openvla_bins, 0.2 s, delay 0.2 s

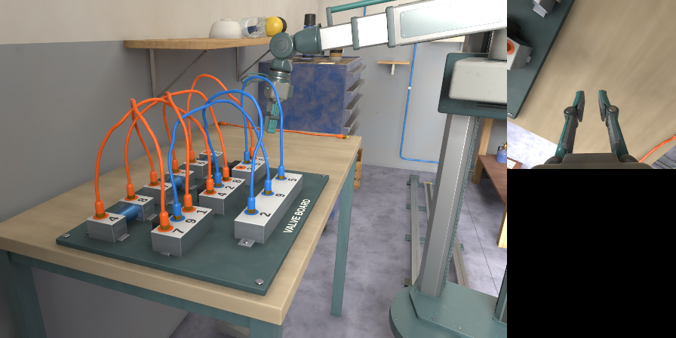R 48 -124 1123, -16 94 29, -26 -32 91, 24. Base. Camera 355, 0 -94 -34

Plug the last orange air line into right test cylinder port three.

151 123 151 130 154 112 63 128 128 128
